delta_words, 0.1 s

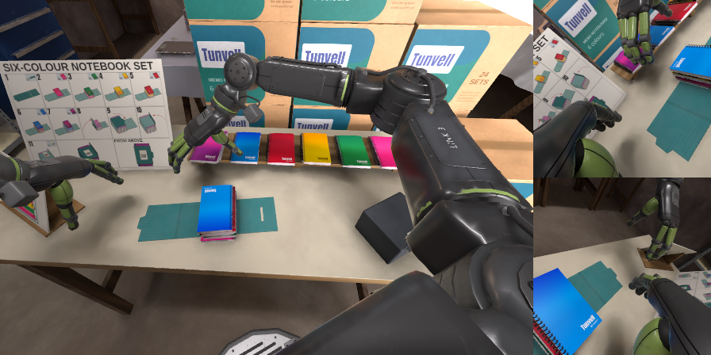R -138 400 398, -2 100 -1, -93 -2 -38, 96, tips 15 -29 113, 21 122 113, 5 123 114, -12 123 111, -28 116 93. L -351 393 282, 1 100 2, -32 2 -95, 96, tips 15 12 123, 21 -106 124, 4 -106 125, -13 -107 122, -28 -104 102. Base. Camera 1320, 0 75 66, 100 0 0

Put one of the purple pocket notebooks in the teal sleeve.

R left 5 away 18 cw 17t500500500r500501500l499503497 L right 0 B500500500
